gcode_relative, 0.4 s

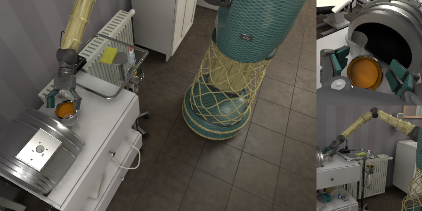R 878 -619 868, 77 30 -57, 37 -93 0, 103. Camera 1187 -25 1718, -50 -22 -84, -43 90 2

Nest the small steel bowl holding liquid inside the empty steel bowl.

G91 G1 X-21.2 Y-8.0 Z55.0 A0.0 B0.0 C0.0 S109.0
